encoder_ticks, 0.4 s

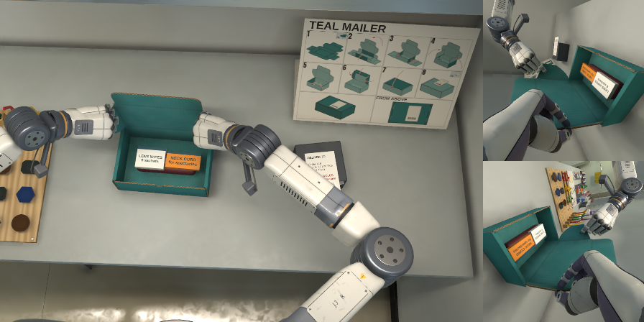R joints 72 50 -78 102 80 -38 -58, 619 -129 1009, 64 3 -77, -5 100 -1, 0, tips 15 37 123, 17 52 123, 6 44 68, -10 40 60, -21 40 54. L joints 68 47 -71 96 88 -43 -71, 631 120 1009, 63 -9 -77, 15 99 0, 0, tips 14 -38 123, 18 -51 124, 6 -44 65, -10 -41 58, -21 -40 52. Torso joints 743. Base. Camera 104 -216 2201, 34 1 -94, 4 -100 0
2864,2616,1155,3205,2963,1615,1392,0,15,37,123,17,52,123,6,44,68,-10,40,60,-21,40,54,2817,2578,1236,3143,3052,1560,1238,0,14,-38,123,18,-51,124,6,-44,65,-10,-41,58,-21,-40,52,743,0,0,2048

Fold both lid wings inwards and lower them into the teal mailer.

2844,2586,1153,3284,2641,1574,1761,0,18,54,117,19,42,119,6,44,64,-10,41,57,-21,40,52,2809,2567,1210,3237,2750,1582,1591,0,19,-55,117,19,-40,118,6,-45,63,-11,-42,57,-21,-41,51,743,0,0,2048
